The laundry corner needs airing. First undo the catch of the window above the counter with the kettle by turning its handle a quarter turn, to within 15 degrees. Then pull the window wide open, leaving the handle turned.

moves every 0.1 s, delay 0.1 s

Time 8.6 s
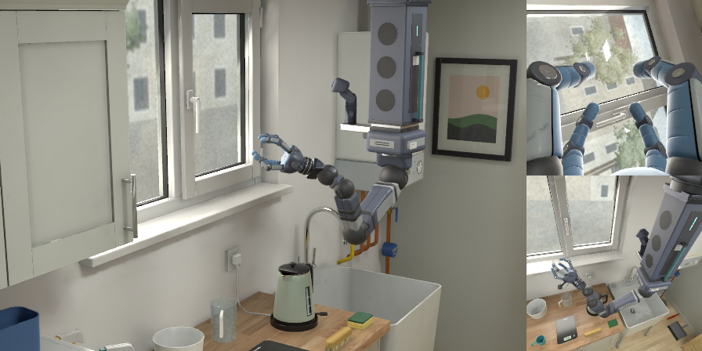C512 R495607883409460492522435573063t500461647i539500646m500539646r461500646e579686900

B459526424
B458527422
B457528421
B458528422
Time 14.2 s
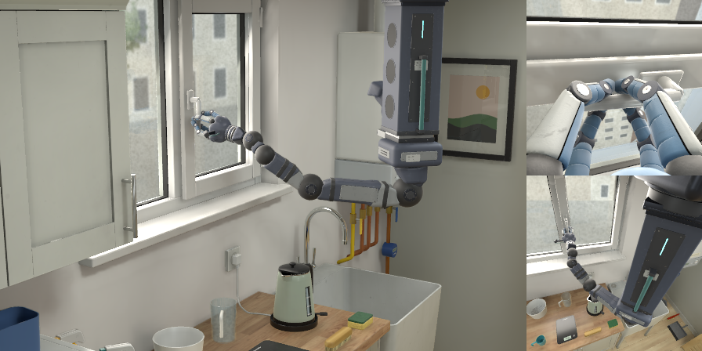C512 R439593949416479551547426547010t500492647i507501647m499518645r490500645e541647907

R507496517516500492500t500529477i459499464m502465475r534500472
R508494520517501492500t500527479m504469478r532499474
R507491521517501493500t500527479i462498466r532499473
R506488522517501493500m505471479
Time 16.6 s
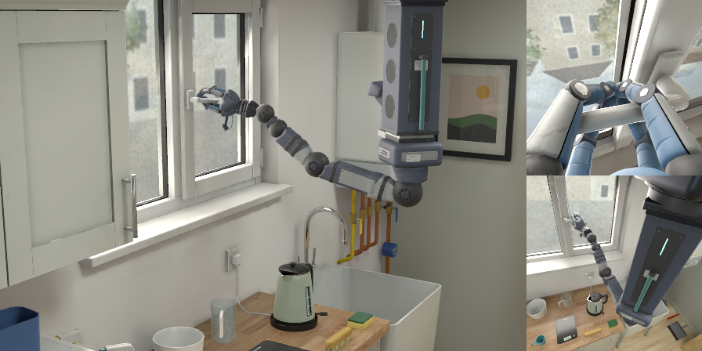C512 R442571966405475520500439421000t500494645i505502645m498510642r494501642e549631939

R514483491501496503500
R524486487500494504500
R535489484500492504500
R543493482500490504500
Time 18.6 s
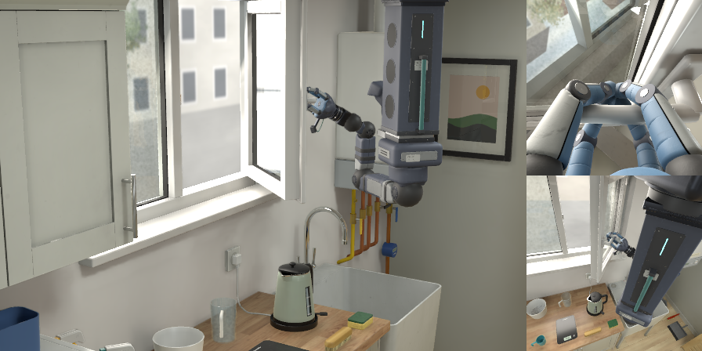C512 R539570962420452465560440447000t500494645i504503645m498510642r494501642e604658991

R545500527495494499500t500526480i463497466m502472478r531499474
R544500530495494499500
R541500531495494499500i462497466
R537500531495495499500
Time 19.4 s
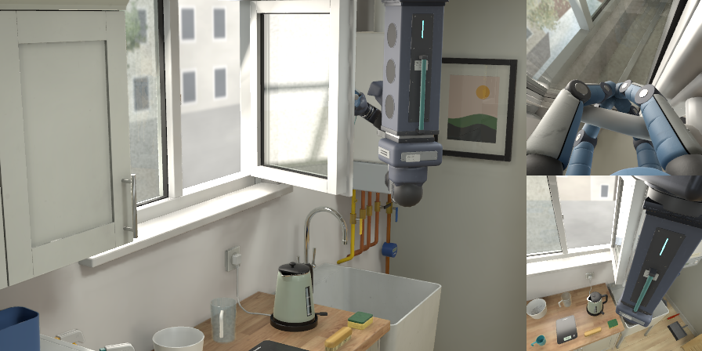C512 R571570985423450461563431464001t500494645i504503645m497510642r494501643e633657994

R511500513498499498500t500521485i468498474m503478485r525500481
R507500508t500515490i476498482m503486491r517500488
R503501506t500511491i481499485m503490492r513500490
R501503506t500496498i499499495m504502499r498500498
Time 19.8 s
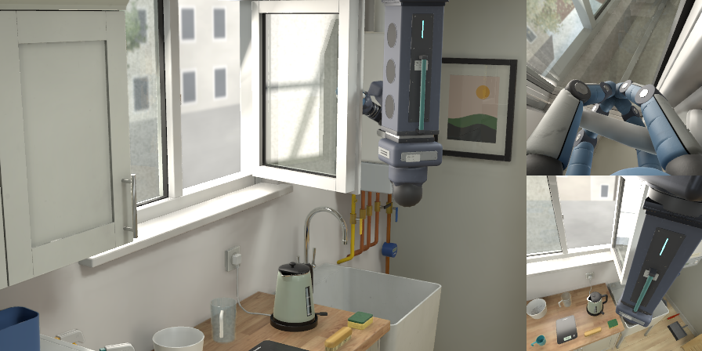C512 R574570990422451461562429466002t500494645i504503645m498512642r493501643e636655994

R501504506500499500500t500479501i521499501m503517503r479501503
R501505506t500474502i529499502m503522505r473501505
R500504504500500500500i525500503m501518504
Rt500491501i514499501m500509502r489499502
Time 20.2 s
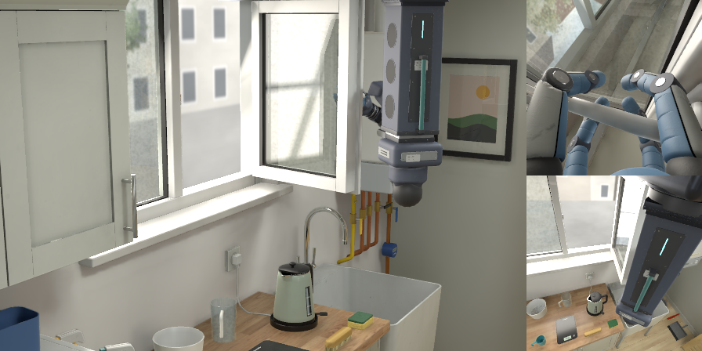C512 R574572992423451460562429467046t500469646i528502646m501530646r470502646e637656993

hold
R500500500i501499500
Rt500501500r500499500
R503502502m499500500
R508505504i499499500m499499500r501499500
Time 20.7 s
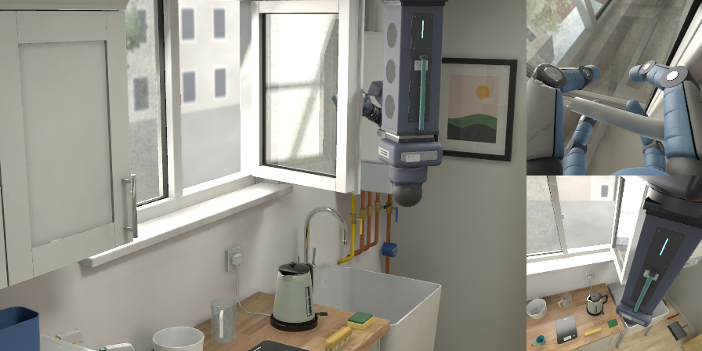C512 R575572992423451461562429466050t500467647i533501647m500533646r467500647e637656993

R515509508t500496500i504499500m500503500r497500500
R523514511t500493500i507499500m500507500r493500500
R529518514t500497500i503499500m500503500r497500500
R531520516t500497500i504500500m500504500r496500500
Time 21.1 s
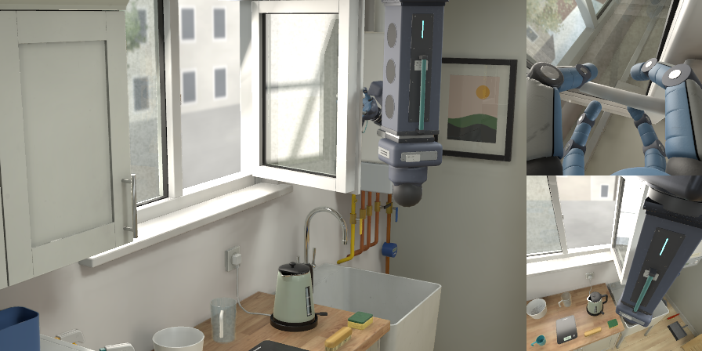C512 R584578997423450461562429466059t500462647i538500647m500537646r463500647e644658992

R530520516t500495500i506500500m500506500r494500500
R527517513t500491500i509500500m500509500r491500500
R520512510t500490500i511500500m500511500r489500500
R513508507t500489500i511500500m500511500r489500500
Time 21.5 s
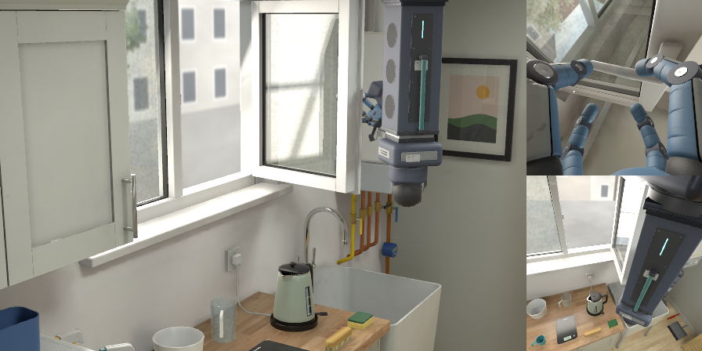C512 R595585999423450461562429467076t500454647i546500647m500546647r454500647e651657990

R507505503t500489500i512500500m500512500r488500500
R503502501t500491500i509500500m500510500r490500500
Ri506500500
Rm500503500
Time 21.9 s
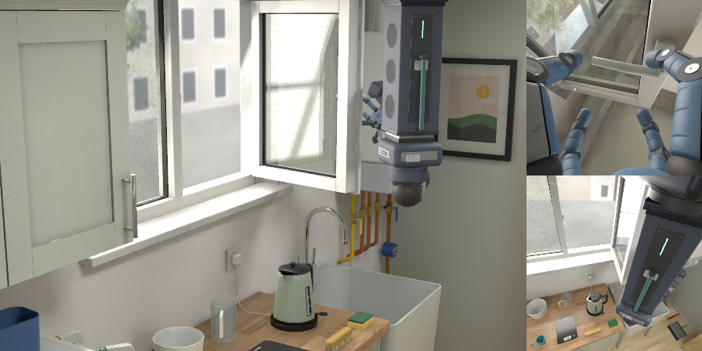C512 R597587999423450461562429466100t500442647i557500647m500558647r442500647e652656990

hold
hold
hold
hold
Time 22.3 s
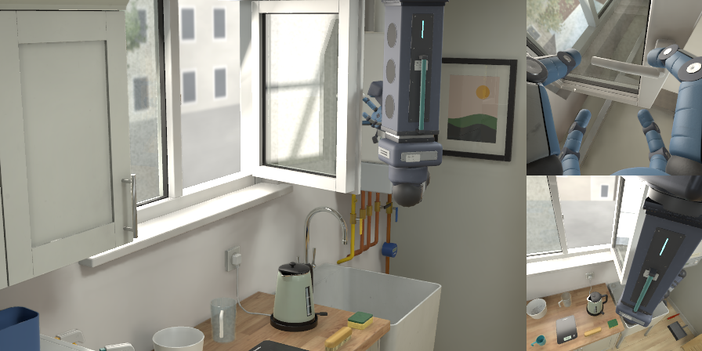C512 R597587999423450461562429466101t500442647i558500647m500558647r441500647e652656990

hold
hold
hold
hold
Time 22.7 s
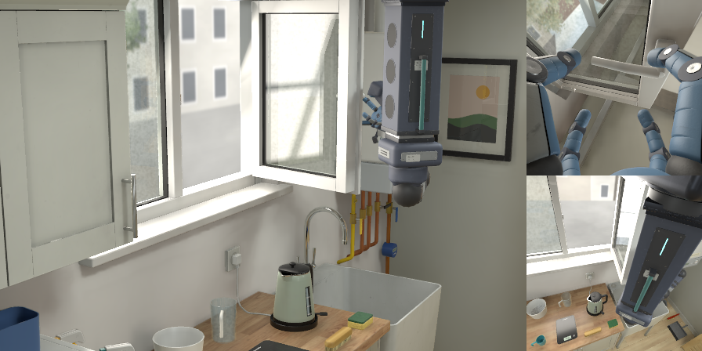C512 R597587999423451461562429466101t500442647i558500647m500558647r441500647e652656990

done
